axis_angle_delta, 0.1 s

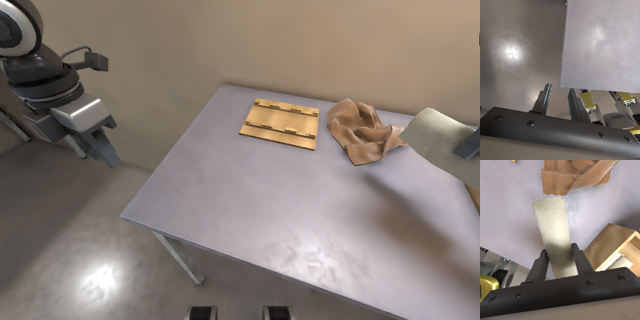R 345 -376 178, 0 -3 -100, 48 -88 2, 43. L 361 245 132, 0 0 -100, -45 -89 0, 33. Base. Head 0 49. Camera 118 0 398, 66 0 -75, 0 -100 0

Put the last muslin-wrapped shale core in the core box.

right position: 0.0 0.0 0.2; gripper: 3.5
left position: 0.0 0.0 0.0
base: 0.0 0.0 0.0
